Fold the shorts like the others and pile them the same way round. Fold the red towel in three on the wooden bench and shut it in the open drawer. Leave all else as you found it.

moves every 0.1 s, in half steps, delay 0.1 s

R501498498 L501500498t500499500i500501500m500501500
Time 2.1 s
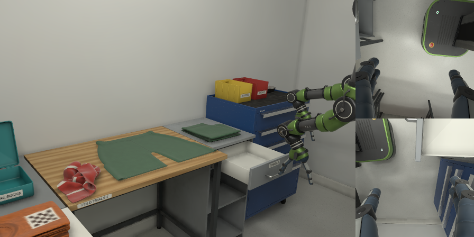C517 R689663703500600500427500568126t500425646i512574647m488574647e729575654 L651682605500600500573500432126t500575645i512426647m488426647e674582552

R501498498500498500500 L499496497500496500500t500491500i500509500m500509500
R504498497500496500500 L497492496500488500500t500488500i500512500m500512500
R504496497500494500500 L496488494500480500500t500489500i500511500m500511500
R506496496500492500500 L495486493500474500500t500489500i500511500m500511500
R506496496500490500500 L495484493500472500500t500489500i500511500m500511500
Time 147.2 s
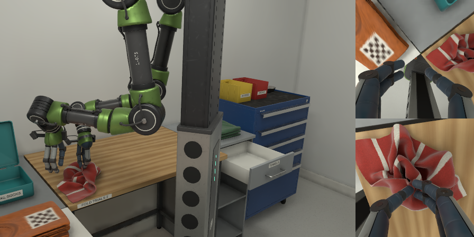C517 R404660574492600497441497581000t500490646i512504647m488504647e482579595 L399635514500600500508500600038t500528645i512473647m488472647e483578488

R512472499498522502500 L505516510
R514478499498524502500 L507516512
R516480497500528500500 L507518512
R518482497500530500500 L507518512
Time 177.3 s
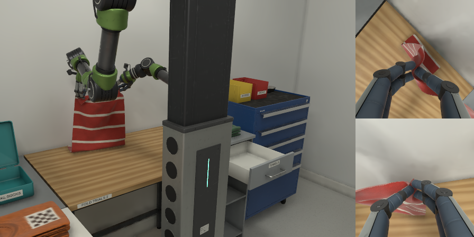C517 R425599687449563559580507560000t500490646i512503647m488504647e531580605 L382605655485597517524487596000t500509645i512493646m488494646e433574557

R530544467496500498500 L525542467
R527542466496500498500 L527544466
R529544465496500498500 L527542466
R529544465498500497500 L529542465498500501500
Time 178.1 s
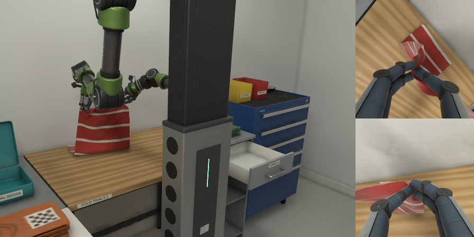C517 R434614676451566557580507560000t500490646i512503647m488504647e540579596 L390619645486598516524488596000t500509645i512493646m488494646e441578546

R530542464496500498500 L530540464
R529542463496500498500 L530542464
R529542463496500498500 L530540464
R529540463496500498500 L529540463
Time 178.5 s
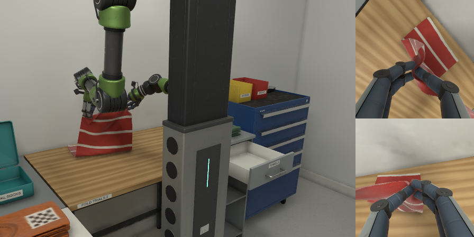C517 R438620671452568556580507560000t500490646i512503647m488504647e544579593 L395625640487598516523488596000t500509645i512493646m488494646e444579541

R530540464496500498500 L529538463499500498500
R530540464498500497500 L528536464
R530540464496500498500 L528536464
R531540462495500496500 L529536465
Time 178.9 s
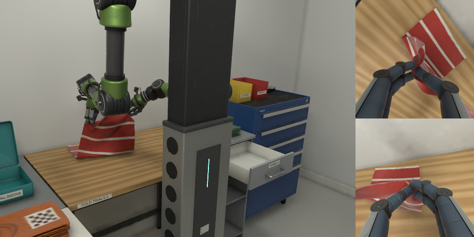C517 R444628665454570555580507560000t500490646i512503647m488504647e549578589 L400632634487598515523488597000t500509645i512493646m488494646e448580534

R530538464495500496500 L529536465497500499500
R529538463495500496500 L529536465
R530536464495500496500 L529536465
R530538464494500494500 L529536465
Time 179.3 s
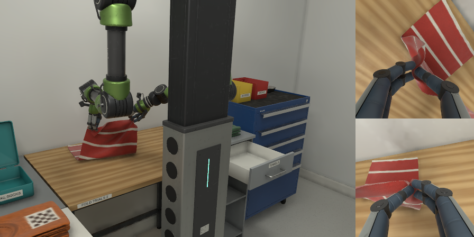C517 R448634659455572553580506560000t500490646i512503647m488504647e553577586 L404638628488598514523489597000t500509645i512493646m488494646e452580529

R530536464494500494500 L529534465499500498500
R530536464494500494500 L529534465
R529536463494500497500 L527532466
R529534465494500497500 L527532466
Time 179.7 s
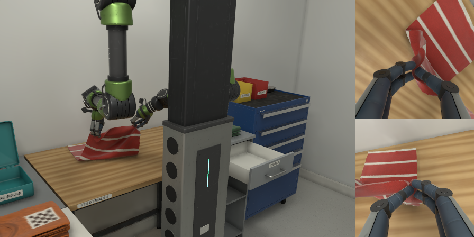C517 R453640654458575550580506559000t500490646i512503647m488504647e557576584 L409644623488598513523489597000t500509645i512493646m488494646e454580524

R529534465495500496500 L527530466499500498500
R530532464495500496500 L527528466
R530532464495500496500 L527526466497500499500
R529530465495500496500 L527526466
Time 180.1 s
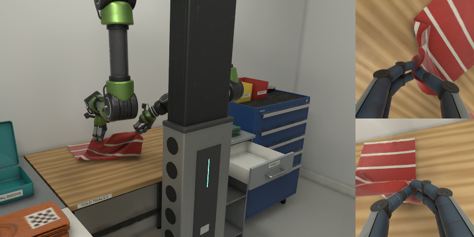C517 R458646648459578548580506559000t500490646i512503647m488504647e560574582 L413649618489599513523490597000t500509645i512493646m488494646e457579519

R529528465495500496500 L527524466
R527526466495500496500 L528524468
R527524466495500496500 L528522468499500498500
R530522467495500496500 L526520469
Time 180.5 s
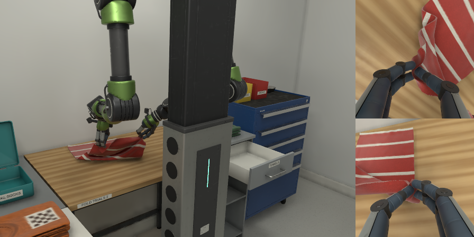C517 R462650643461580546580505559000t500490646i512503647m488504647e562573581 L417653613489599512523491597000t500509645i512493646m488494646e458579516

R528520468494500497500 L525518467
R527520466494500497500 L525518467499500498500
R527520466495500496500 L525516467
R527518466495500496500 L525516467
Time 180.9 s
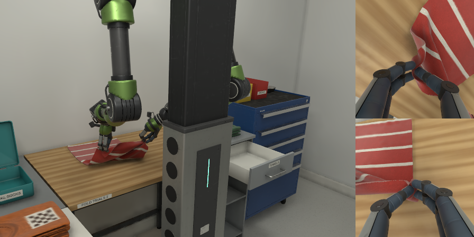C517 R467654637463582543581506559000t500490646i512503647m488504647e567572580 L421656608490599511523491597000t500509645i512493646m488494646e461577510

R526516469495500496500 L526516469
R526516469495500496500 L526516469497500499500
R526514469495500496500 L526514469
R524514470495500496500 L524512470
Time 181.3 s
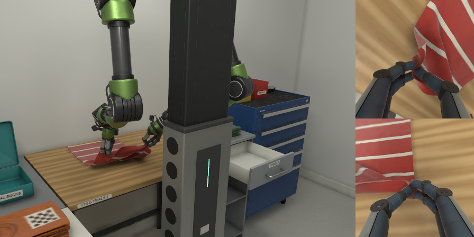C517 R471657632465584541581505559000t500490646i512503647m488504647e570570580 L426659603490599511523492597000t500509645i512493646m488494646e462576506

R524512473495500496500 L523512471
R524512473495500496500 L523512471499500498500
R524512473 L521510472
R522510474496500498500 L522508474
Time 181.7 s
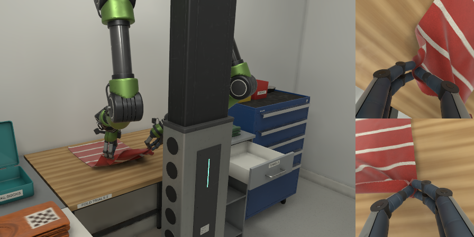C517 R475659628467586539581505559000t500490646i512503647m488504647e574569580 L430661598491599510523492597000t500509645i512493646m488494646e463575502

R517506481 L515506482
hold
hold
hold
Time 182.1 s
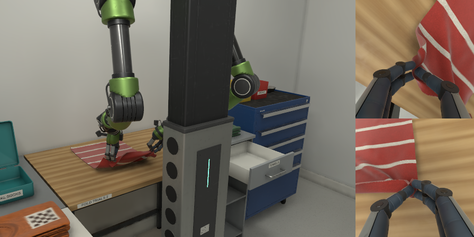C517 R478661625467587538581505559000t500490646i512503647m488504647e575568581 L432662595491599510523493597000t500509645i512493646m488494646e464574500

hold
hold
R500500500
R498502501 L498500501
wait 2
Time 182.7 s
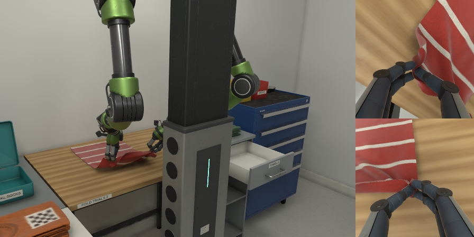C517 R477661625467587538581505559000t500490646i512503647m488504647e575568581 L432662595491599510523492597000t500509645i512493646m488494646e464574500

hold
hold
R501500493499500498500 L503500494
R502500487496500498500 L506500487
R505500481495500496500 L509500479499500498500
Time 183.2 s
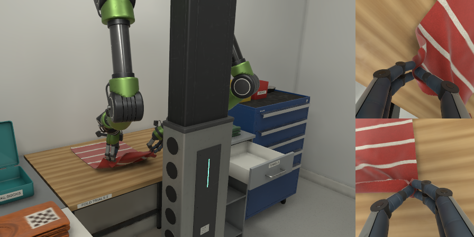C517 R477661624468587537581505559000t500490646i512503647m488504647e576568582 L432662595491599510523493597000t500509645i512493646m488494646e464574499

R506500478494500494500 L509500476
R507502475494500494500 L510500473496500498500
R508502473493500495500 L512502472
R508502473492502493500 L512502472
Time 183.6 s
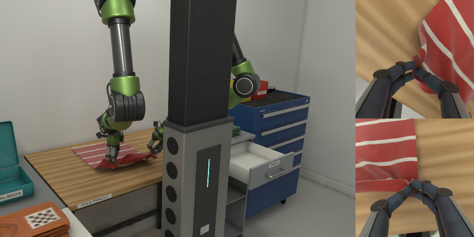C517 R479661620471589535581504559000t500490646i512503647m488504647e578568584 L434662591492599508523494597000t500509645i512493646m488494646e465573497

R508502473492502493500 L512502472499500498500
R508500473493500492500 L512502472498500497500
R506500474494500494500 L510502473
R505500476494500494500 L509500476
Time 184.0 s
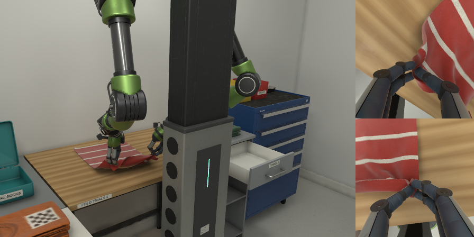C517 R480662616474591531581503558000t500490646i512503647m488504647e580567589 L436663586494600507523494597000t500509645i512493646m488494646e467571494

R504502479494500497500 L509500479497500499500
hold
hold
R502500496499500498500 L501500497
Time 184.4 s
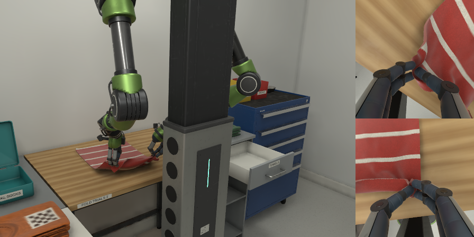C517 R480662613476593529581504558000t500490646i512503647m488504647e581567591 L437663584494600506523495597000t500509645i512493646m488494646e468571492

hold
hold
R500500500
hold
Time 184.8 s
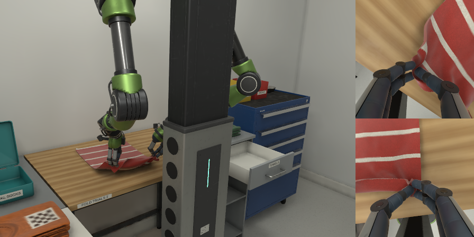C517 R481662613476593529581503558000t500490646i512503647m488504647e581567591 L437663584494600506523495597000t500509645i512493646m488494646e468571492

R497496502 L497498502
R494488506496500498500 L494494506499500498500
R489482509 L488490511498500497500
R486478512494502497500 L487486514497502495500
R485476513493502495500 L484484516495502496500
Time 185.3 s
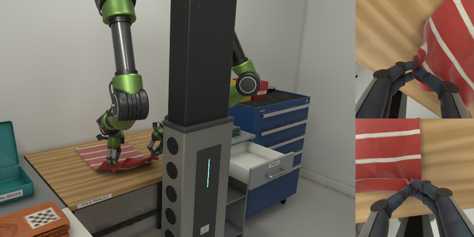C517 R479660614477594527582503558000t500490646i512503647m488504647e580567589 L435661585495600505523496597000t500509645i512493646m488494646e468571494

R484476516493502495500 L484484516495502496500
R482476517492500493500 L480486518495502496500
R483476519492500493500 L481486520495502496500
R481478520492502493500 L480486521495502496500
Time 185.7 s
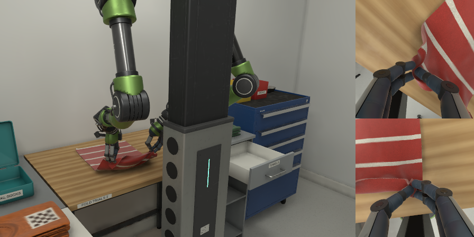C517 R477656617481595523582503557000t500490646i512503647m488504647e576569585 L433659588498600503524498597000t500508645i512493646m488494646e468573498

R481480523492502493500 L479486524495502496500
R479482524492502493500 L477488525495504496500
R480486525492502493500 L478490526495504496500
R478486526491502492500 L476492527493504495500
